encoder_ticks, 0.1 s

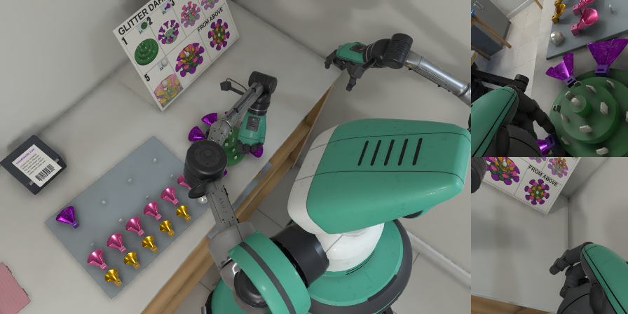R joints 105 103 -66 138 -92 80 -143, 387 -332 1032, -1 -1 -100, 100 -1 -1, 52, tips 15 1 125, 15 92 126, 6 43 74, -10 40 66, -22 39 59. L joints 98 -8 -100 62 106 -114 -159, 431 -53 830, -2 -2 -100, 65 -76 0, 13, tips 15 -28 124, 15 -65 125, 6 -45 68, -10 -40 60, -22 -40 53. Torso joints 190. Camera 27 384 1938, 31 -32 -89, -59 -80 8
3240,3217,1300,3613,1005,2958,416,52,15,1,125,15,92,126,6,43,74,-10,40,66,-22,39,59,3161,1959,910,2748,3254,747,243,13,15,-28,124,15,-65,125,6,-45,68,-10,-40,60,-22,-40,53,190

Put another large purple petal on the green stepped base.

3240,3216,1300,3612,1005,2958,416,52,15,1,124,15,92,126,6,43,75,-10,40,66,-21,39,60,3162,1959,911,2747,3254,745,243,18,15,-24,125,15,-69,125,6,-45,70,-10,-40,65,-21,-40,57,190
